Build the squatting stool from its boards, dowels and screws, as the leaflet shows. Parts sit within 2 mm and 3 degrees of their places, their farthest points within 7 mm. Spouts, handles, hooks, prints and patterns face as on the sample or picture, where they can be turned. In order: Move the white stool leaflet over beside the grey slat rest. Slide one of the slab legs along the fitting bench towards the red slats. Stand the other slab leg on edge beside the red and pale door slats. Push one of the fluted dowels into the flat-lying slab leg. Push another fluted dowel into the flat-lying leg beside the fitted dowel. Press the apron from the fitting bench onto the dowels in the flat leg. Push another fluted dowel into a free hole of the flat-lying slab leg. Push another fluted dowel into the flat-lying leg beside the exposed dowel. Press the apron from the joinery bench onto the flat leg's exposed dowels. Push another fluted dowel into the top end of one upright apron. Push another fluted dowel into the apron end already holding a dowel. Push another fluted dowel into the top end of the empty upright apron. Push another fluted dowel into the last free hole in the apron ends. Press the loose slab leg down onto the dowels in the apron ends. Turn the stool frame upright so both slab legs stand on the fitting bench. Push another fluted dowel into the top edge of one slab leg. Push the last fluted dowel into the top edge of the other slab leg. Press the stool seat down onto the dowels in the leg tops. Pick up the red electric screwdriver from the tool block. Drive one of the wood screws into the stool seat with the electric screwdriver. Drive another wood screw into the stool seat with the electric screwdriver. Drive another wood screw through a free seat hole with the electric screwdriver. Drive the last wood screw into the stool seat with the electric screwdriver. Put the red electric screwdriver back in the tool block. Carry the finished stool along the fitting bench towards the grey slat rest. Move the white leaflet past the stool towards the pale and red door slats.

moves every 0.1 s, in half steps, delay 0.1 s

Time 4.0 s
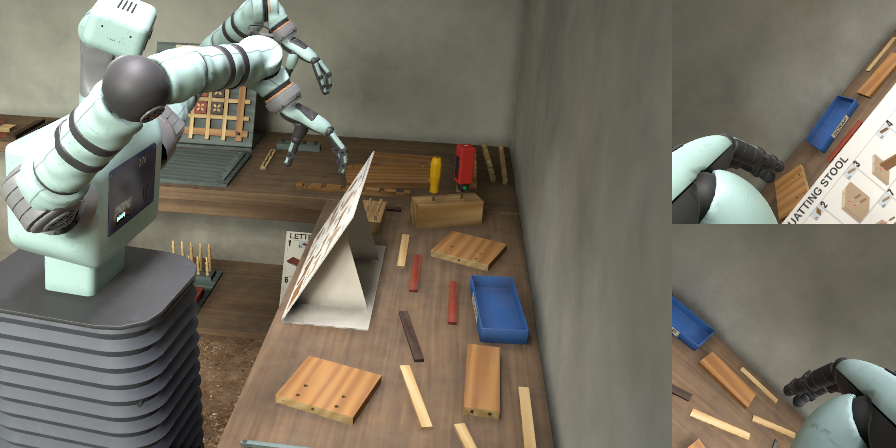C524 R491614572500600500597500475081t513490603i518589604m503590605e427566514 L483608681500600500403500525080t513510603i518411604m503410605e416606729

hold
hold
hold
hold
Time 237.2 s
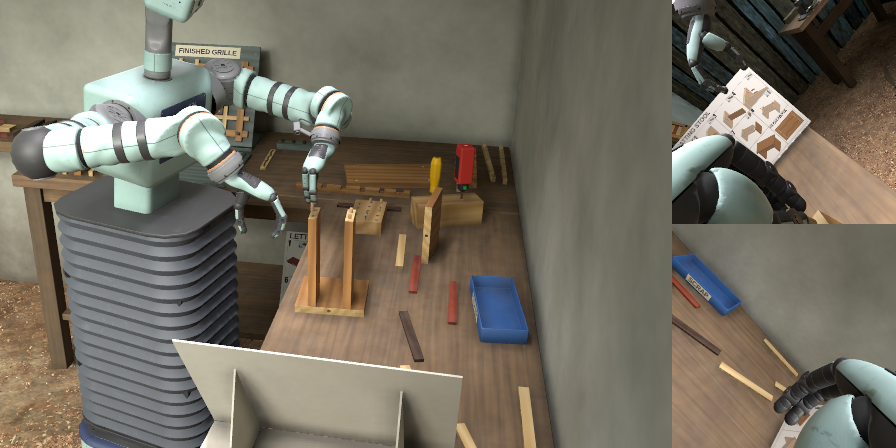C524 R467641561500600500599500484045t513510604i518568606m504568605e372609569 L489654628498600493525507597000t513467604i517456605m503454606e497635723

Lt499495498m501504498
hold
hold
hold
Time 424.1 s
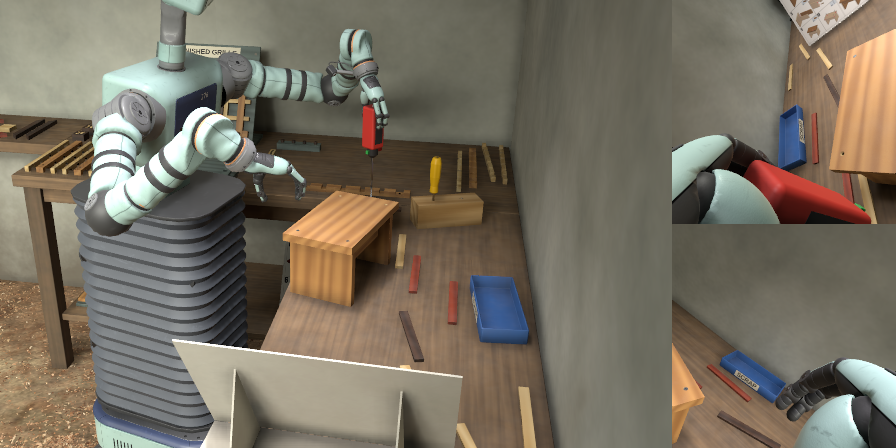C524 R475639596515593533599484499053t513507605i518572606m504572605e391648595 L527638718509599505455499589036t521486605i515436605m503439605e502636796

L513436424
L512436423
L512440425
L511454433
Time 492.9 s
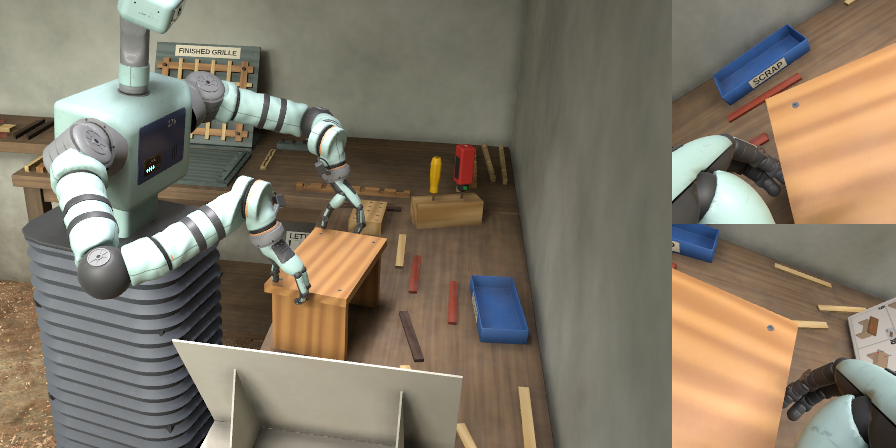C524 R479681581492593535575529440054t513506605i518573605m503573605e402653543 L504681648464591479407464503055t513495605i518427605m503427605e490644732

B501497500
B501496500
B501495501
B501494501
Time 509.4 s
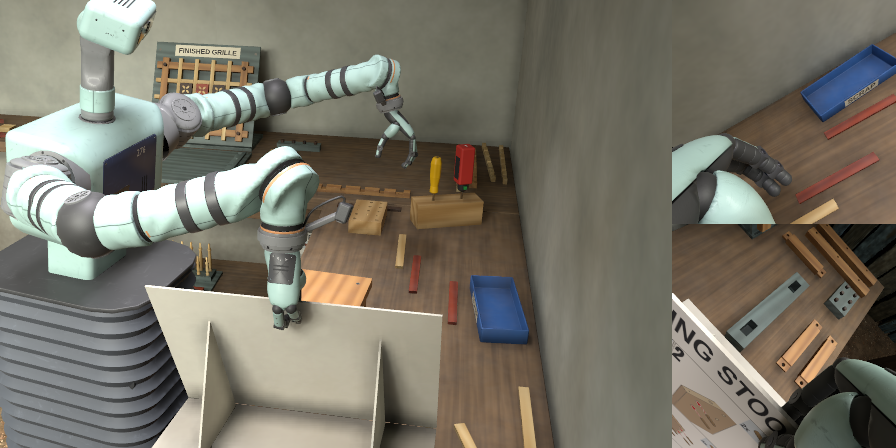C524 R485638484510586549482550416000t513533604i518542605m503543604e414609495 L536651685465591478407464501055t513495605i517427606m503427605e463624722

R490444518490486499500e501456508
R489424525486480501500e494440513 Le505510494
R487410531484478500500e497436519
R488408532482476500500e494442522
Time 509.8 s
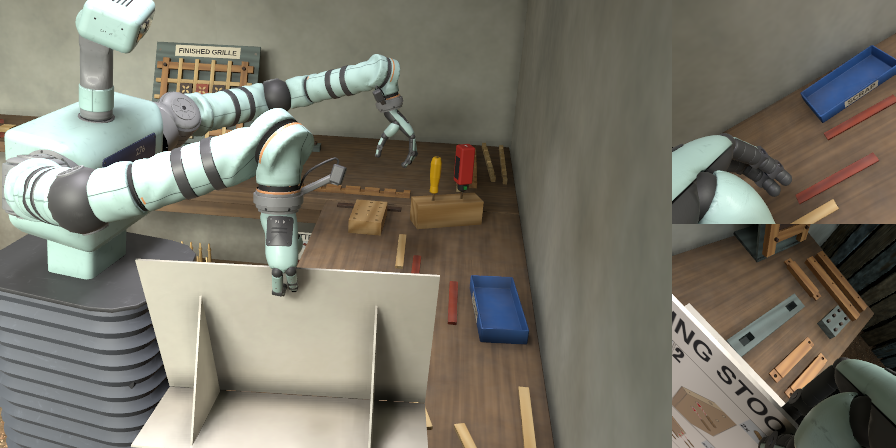C524 R484626488504590542493543410000t513533604i518542605m503542604e412600496 L536651685465591478407464501055t513495605i517427606m503427605e463624722

R490410536483474498500e497440524
R490420545484472500500e497452524
R495432554487472499500e502460525
R502446565489470498500e505464525
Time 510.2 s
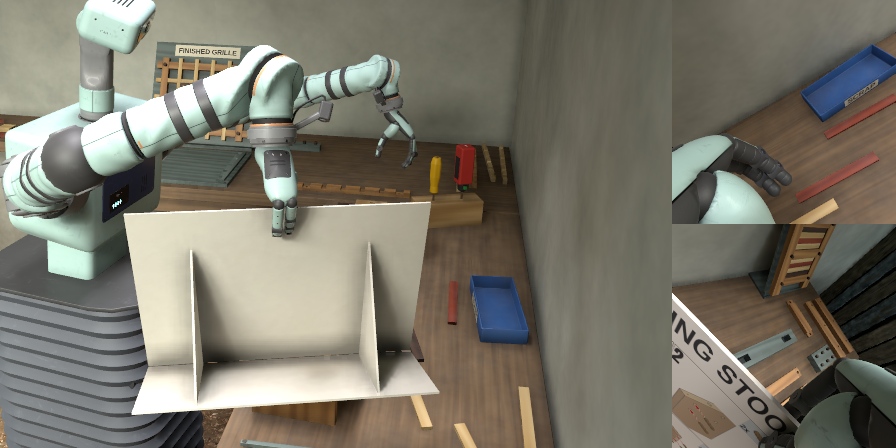C524 R482608497498595530512530405000t513533604i518542605m503542604e410588501 L536651686465591478407464501055t513495605i517427606m503427605e464625722

R507464578491470498500
R510480586497470497500
R513490591498468499500
R515494593498468499500
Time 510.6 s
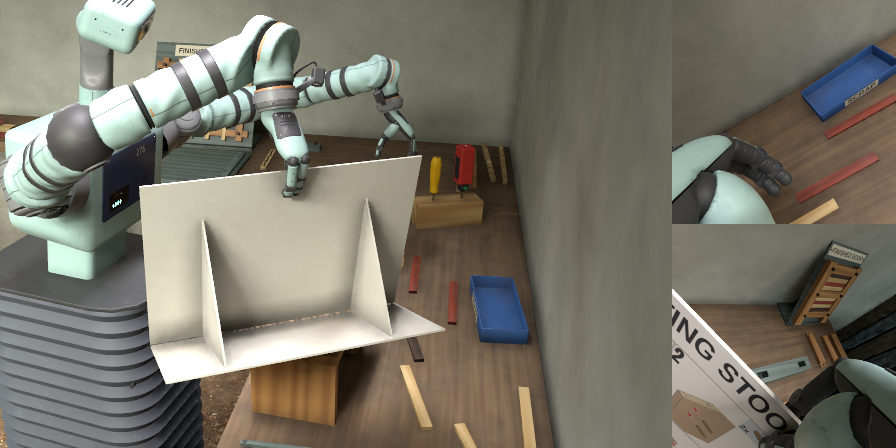C524 R484602514493597524535524410000t513533604i518542605m503542604e411581505 L536651686465591478407464501055t513495605i517427606m503427605e464625722

R515496595500468497500
R515496595500470497500
R515496595498470499500e541506535
R515496595498468499500e544510538
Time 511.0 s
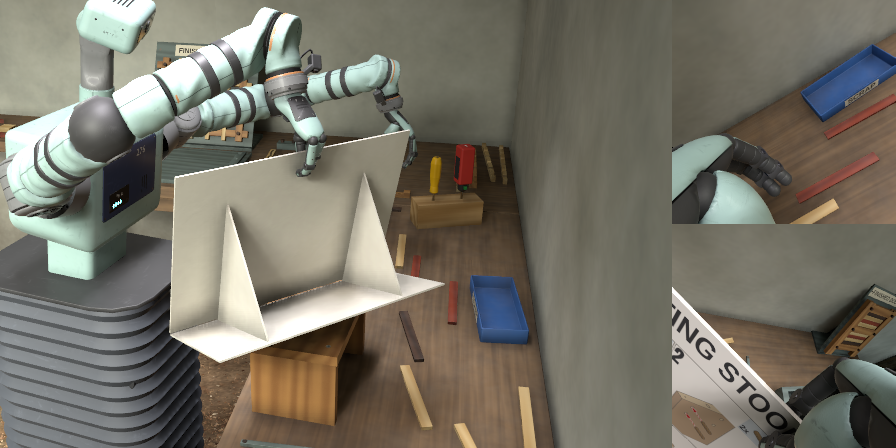C524 R488602536489597519556522420000t513533604i518542605m503542604e416580511 L536651686465591478407464501055t513495605i517427606m503427605e464625722

R516496594498468499500e541508541
R516496594500468497500e543510545
R515496595500468497500
R514498594498470499500
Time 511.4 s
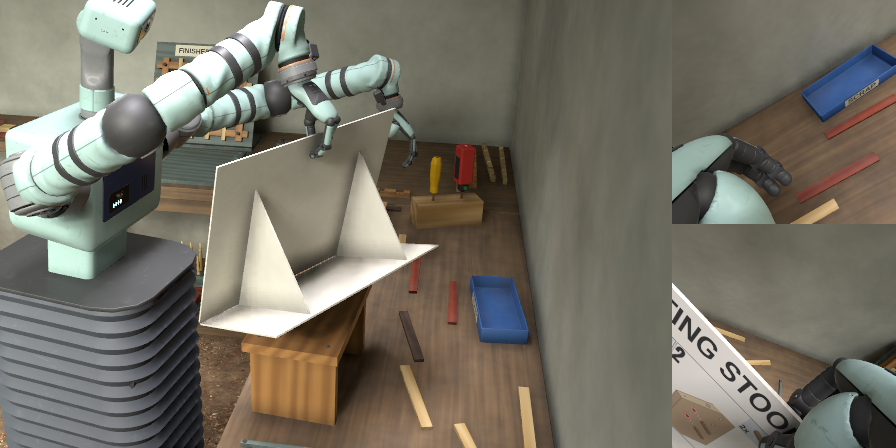C524 R492602557486598515574521436000t513533604i518542605m503543605e425581520 L536651686465591478407464501055t513495605i517427606m503427605e464625722

R514496594498470499500
R514496594500468497500 L496496499
R513496588500470497500
R513496580500474497500e531518562
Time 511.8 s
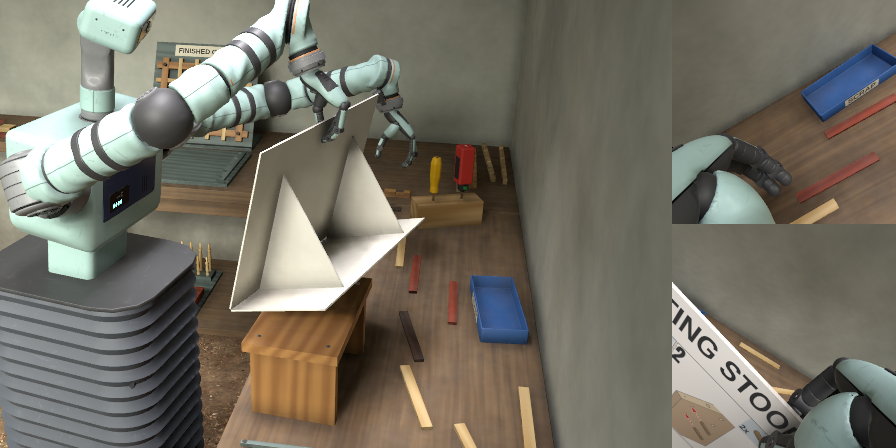C524 R496602579483598509588519456000t513533604i518542605m503543605e433582533 L536651686465591478407464501055t513495605i517427606m503427605e464625722

R508496558500480497500
R502496534501488498500
R497496513500494500500
hold
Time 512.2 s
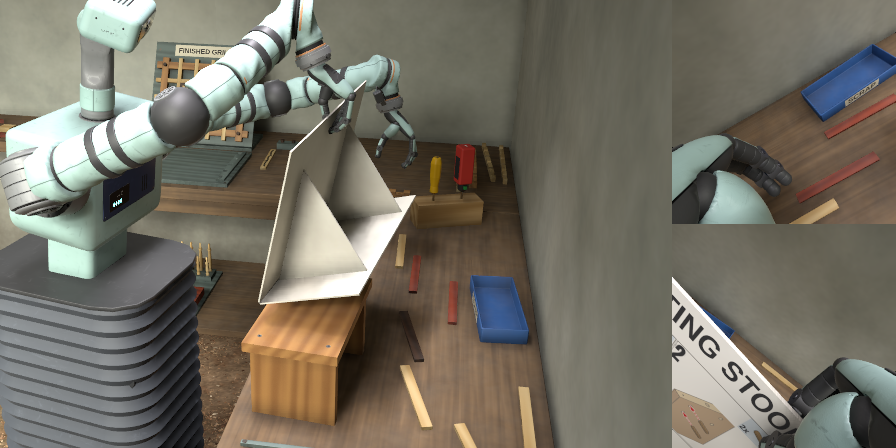C524 R499602590483598507593518467000t513533604i518542605m503543605e437585543 L536651686465591478407464501055t513495605i517427606m503427605e464624722

hold
hold
R497496500
B500507503
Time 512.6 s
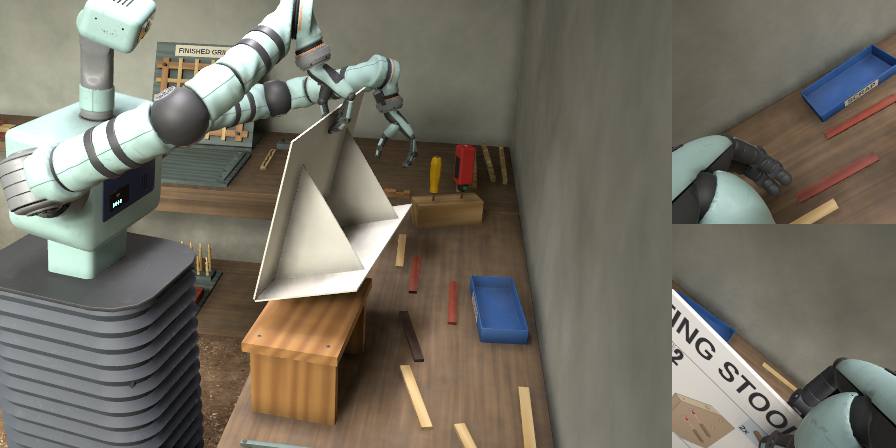C524 R498602590483598507593518468000t513533604i518542605m503543605e438585544 L536651686465591478407464501055t513495605i517427606m503427605e464624722

B500519509
B500532516
B500543521
B500551525
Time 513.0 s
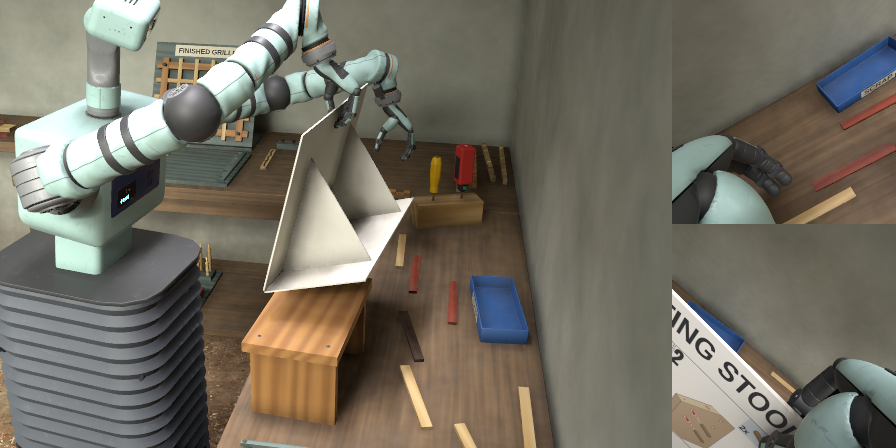C524 R502602602483598507594518471000t513533604i518542605m503543605e442585553 L536650699466591478407464497055t513495605i517427606m503427605e463625732

B500556527
B500558528
B500556527
B500551525
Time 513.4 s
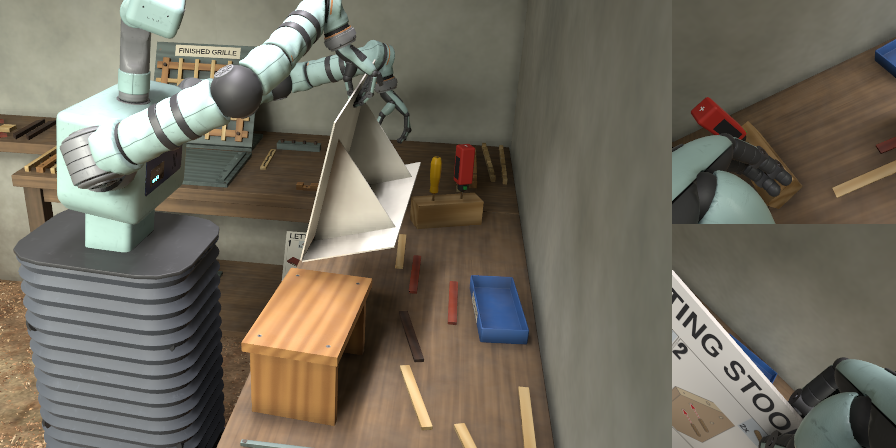C524 R512602640482598504596518479000t513533604i518542605m503543605e455585582 L538652739467591474407464490055t513495605i517427606m503427605e461625762

B500542521
B500531516
B500519510
hold
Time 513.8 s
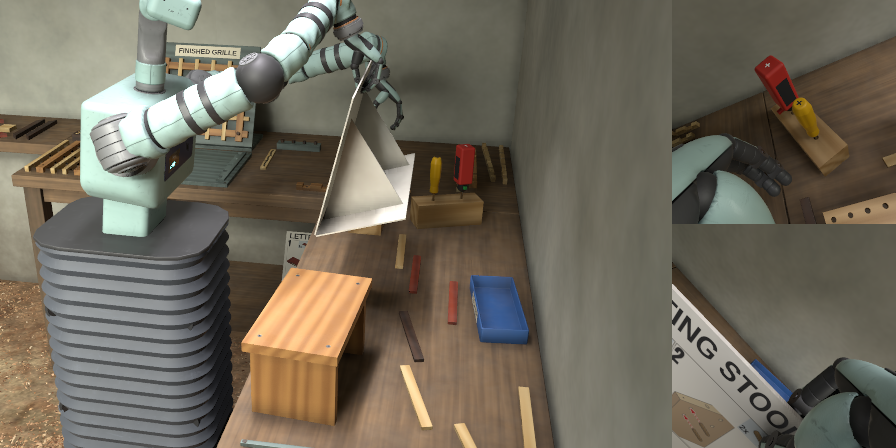C524 R516602664482598503597518485000t513533604i518542605m503543605e463585604 L536652765469591472408464484055t513495605i517427606m503427605e458624785

hold
hold
hold
hold
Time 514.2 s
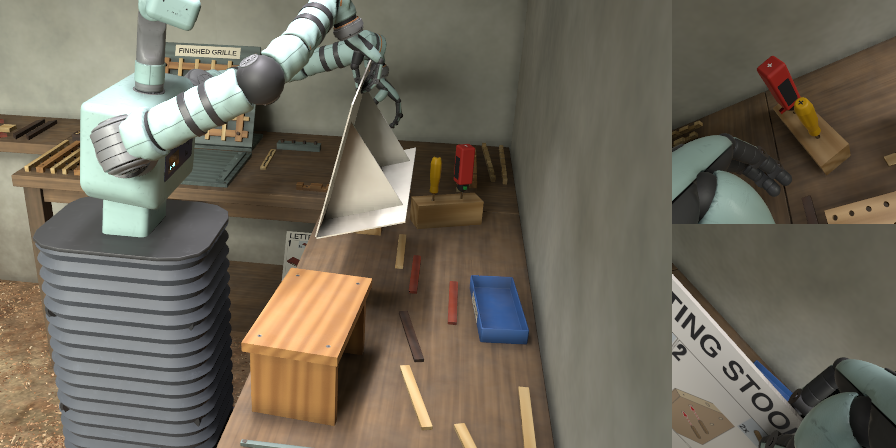C524 R516602662482598504597518485000t513533604i518542605m503543605e464585606 L535650763469591473408464484055t513495605i517427606m503427605e458624787

R496496510498500499500
hold
hold
hold
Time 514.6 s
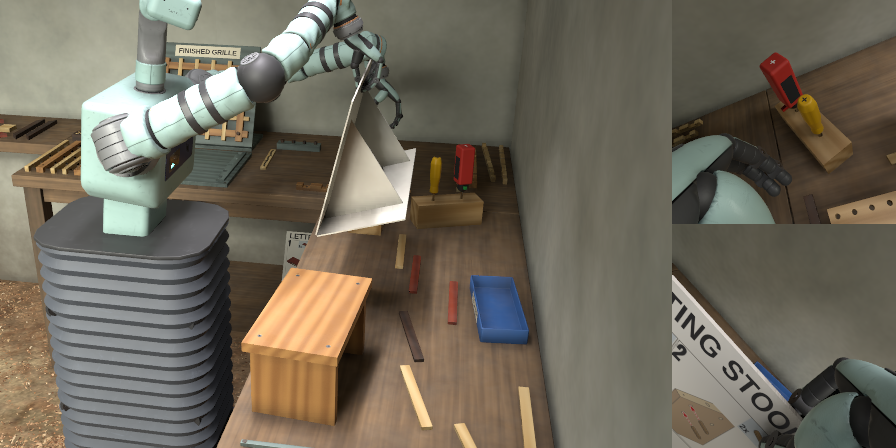C524 R516602665482598503597518485000t513533604i518542605m503543605e464585607 L535651765469591472408464484055t513495605i517427606m503427605e457625787

hold
R496508499500500503500
R493522502500500506500
R490544499502500510500
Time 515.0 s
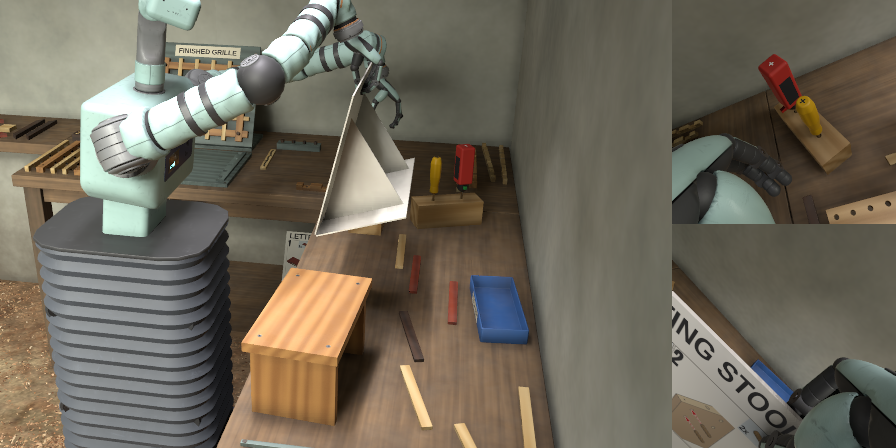C524 R515604664481598503597519485000t513533604i518542605m503542604e464585607 L535651764469591472408464484055t513495605i517427606m503427605e458624787

R490564496502500515500
R488572495503500518500
R487576497504500520500
R489578498504500520500e517552493
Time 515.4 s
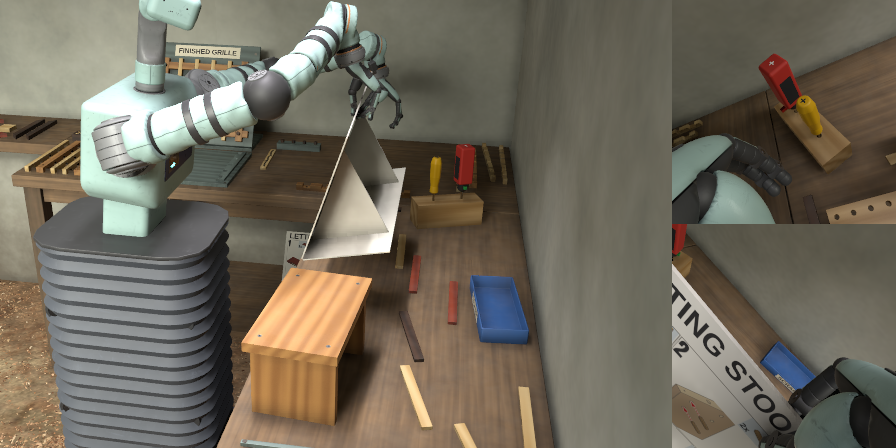C524 R513619664470595505594531485000t513533604i518542605m503543605e467592604 L535651764469591472408464484055t513495605i517427606m503427605e458625787

R489578498503500518500e517558496
R489578498503500518500t504535478i497474484
R489576498503500518500
R490570499504500514500
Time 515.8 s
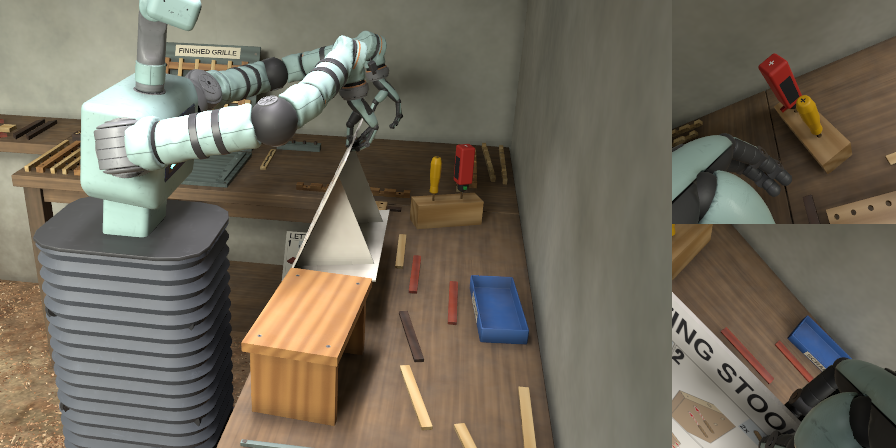C524 R511638664456590507589544486000t513533604i518542605m503542604e470603601 L535651764469591472408464484055t513495605i517427606m503427605e458625787

R491566498502500510500
R494554498
R497544497
R503534497502500501500
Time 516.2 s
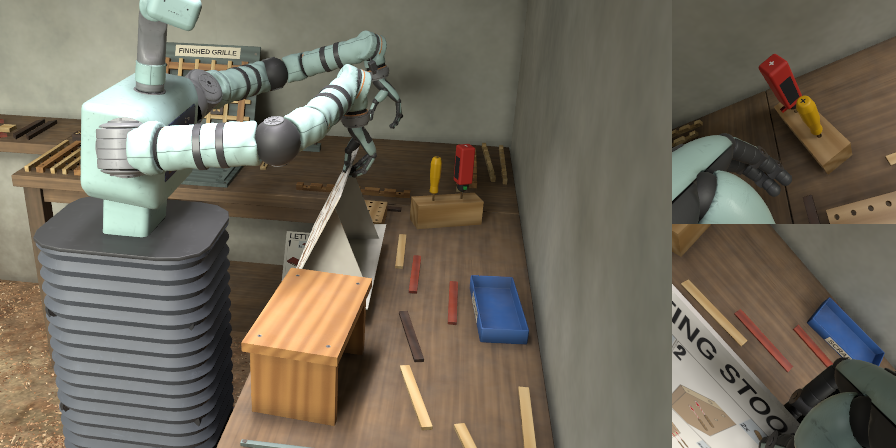C524 R510652664451587508586550487000t513533604i518542605m503543604e472613600 L535651764469591472408464484055t513495605i517427606m503427605e457625787

R508526497
R515520495e502528513
R519512493
R518510495
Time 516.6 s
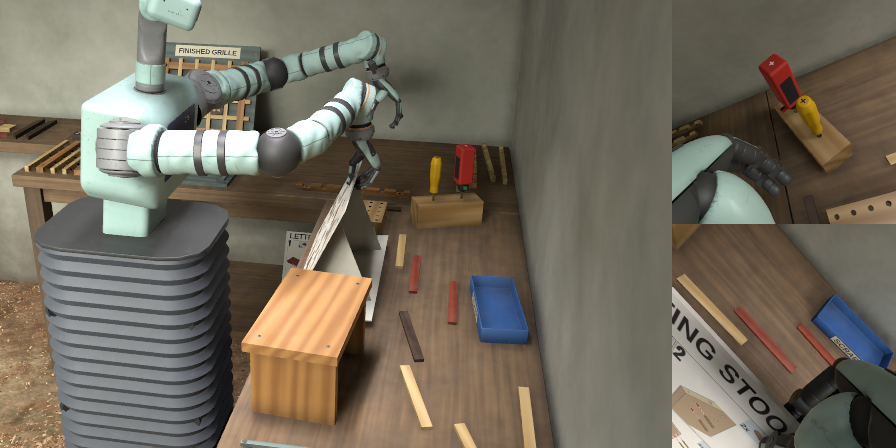C524 R513659664450586509585551487000t513533604i518542605m503542604e472619601 L535651764469591472408464484055t513495605i517427606m503427605e457625787

R514506496
R507502495
R500498497
hold
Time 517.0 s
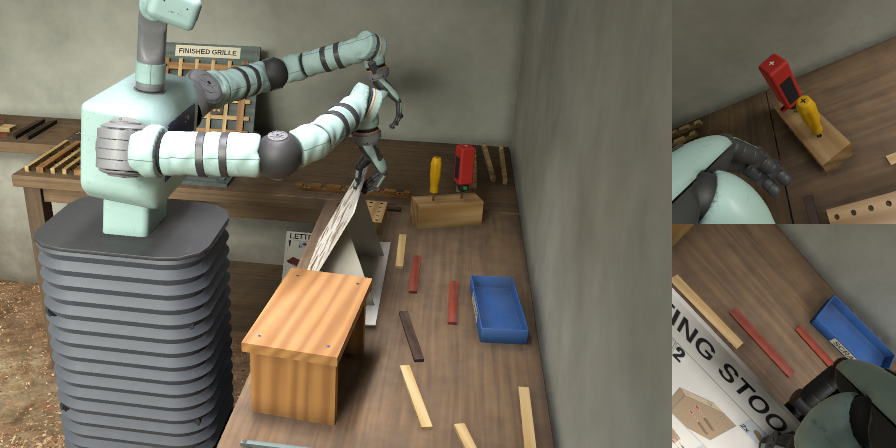C524 R516661663450586509585550487000t513533604i518542605m503542604e472621603 L535651764469591472408464484055t513495605i517427606m503427605e457625787

hold
R501498498
R505500497
R507500495
R507500495
hold
